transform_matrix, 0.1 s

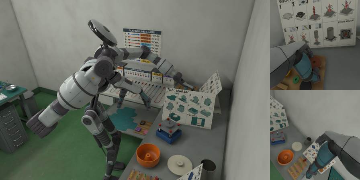R 348 -579 574, 1 0 -100, 100 0 1, 119, tips 21 -14 152, 30 130 154, 6 130 155. L 818 412 10, 7 -37 -93, -99 -17 0, 28, tips 25 -24 136, 25 -91 136, 9 -54 86. Base. Camera 460 -1360 1127, -11 86 -51, 99 11 -3
right matrix: -0.001 1.000 0.006 0.348 1.000 0.001 0.003 -0.579 0.003 0.006 -1.000 0.574; gripper: 0.119; thumb: 0.021 -0.014 0.152; index: 0.030 0.130 0.154; middle: 0.006 0.130 0.155
left matrix: 0.156 -0.985 0.066 0.818 -0.915 -0.170 -0.367 0.412 0.372 -0.003 -0.928 0.010; gripper: 0.028; thumb: 0.025 -0.024 0.136; index: 0.025 -0.091 0.136; middle: 0.009 -0.054 0.086
base: 0.000 0.000 0.000

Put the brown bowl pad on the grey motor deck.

left matrix: 0.155 -0.986 0.068 0.818 -0.915 -0.169 -0.366 0.412 0.372 -0.005 -0.928 0.018; gripper: 0.013; thumb: 0.025 -0.035 0.134; index: 0.026 -0.081 0.133; middle: 0.009 -0.054 0.084
